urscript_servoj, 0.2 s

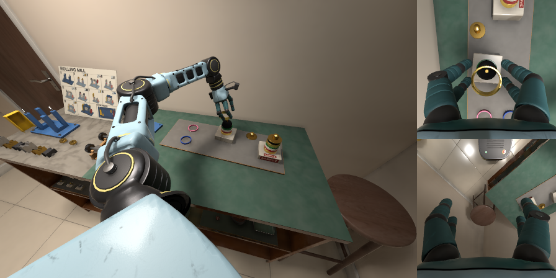R joints 159 17 -124 69 152 -110 -47, 396 -115 471, 0 0 -100, 0 100 0, 112, tips 19 -66 131, 19 66 131, -19 66 131, -19 -66 131. L joints 105 76 -101 72 114 -80 31, 521 475 159, 26 -34 -90, -79 -61 0, 47, tips 18 32 131, 19 -32 131, -19 -35 131, -19 36 132. Torso joints 712. Base. Head 54 44. Camera 103 68 536, 43 58 -69, 80 -59 0
servoj([2.7802, 0.2973, -2.1679, 1.2115, 2.6457, -1.9187, -0.8264]) # right
rq_move(0) # right
set_thumb([0.019, -0.066, 0.131]) # right
set_index([0.019, 0.066, 0.131]) # right
set_middle([-0.019, 0.066, 0.131]) # right
set_ring([-0.019, -0.066, 0.131]) # right
servoj([1.8260, 1.3332, -1.7660, 1.2545, 1.9856, -1.3951, 0.5497]) # left
rq_move(147) # left
set_thumb([0.018, 0.032, 0.131]) # left
set_index([0.019, -0.032, 0.131]) # left
set_middle([-0.019, -0.035, 0.131]) # left
set_ring([-0.019, 0.036, 0.132]) # left
set_torso([0.712])
set_base([0.000, 0.000, 0.0000])
set_head([0.9351, 0.7616])

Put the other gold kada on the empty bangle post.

servoj([2.7824, 0.2974, -2.1668, 1.2137, 2.6474, -1.9184, -0.8240]) # right
servoj([1.8081, 1.3152, -1.7645, 1.2707, 1.9875, -1.3523, 0.5940]) # left
set_index([0.019, -0.033, 0.131]) # left
set_middle([-0.019, -0.024, 0.129]) # left
set_ring([-0.019, 0.025, 0.130]) # left
